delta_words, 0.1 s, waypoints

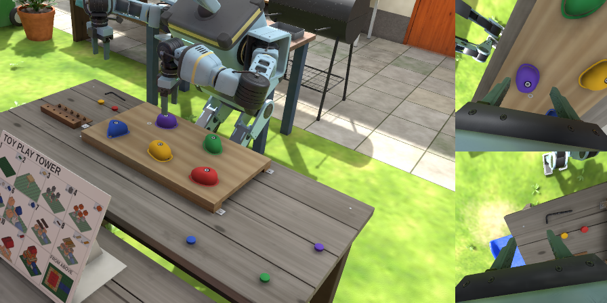R -448 729 1786, 0 100 0, 76 0 -66, 62. L -133 764 1449, 0 100 0, -27 0 -96, 81. Base. Camera 1684, 5 54 84, 100 -9 0

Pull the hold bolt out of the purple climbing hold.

R near 1 tipaway 0 L near 1 ccw 1 B498488496
